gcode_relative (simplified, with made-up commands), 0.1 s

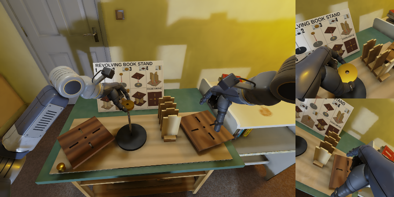R 407 -230 285, 0 17 -99, 100 1 0, 72, tips 15 -12 123, 15 105 124, 6 44 74, -10 40 67, -22 39 60. L 522 54 241, -9 -49 -87, -99 17 0, 31, tips 16 -16 124, 15 -79 126, 7 -45 63, -10 -43 56, -22 -42 51. Base. Camera 118 -6 605, 76 -5 -64, -7 -100 0

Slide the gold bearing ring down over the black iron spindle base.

T1 G91 G1 X0.0 Y0.0 Z0.0 A0.0 B0.0 C0.0 S71.7
T2 G91 G1 X0.2 Y-0.5 Z-1.2 A0.0 B0.0 C0.0 S15.8
